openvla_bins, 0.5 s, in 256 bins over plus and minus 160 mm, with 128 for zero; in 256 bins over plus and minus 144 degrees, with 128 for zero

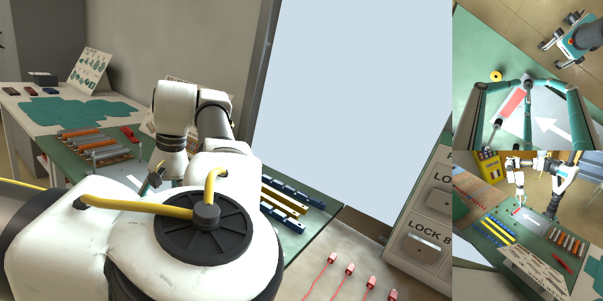R -141 176 585, -16 91 38, -79 -35 50, 36, tips 0 -24 199, 21 12 199, -22 12 199. Base. Camera 453, 16 -91 -38

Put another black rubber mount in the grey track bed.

124 82 113 129 126 127 58 128 126 128 130 129 128 127 129 128 128 128 128
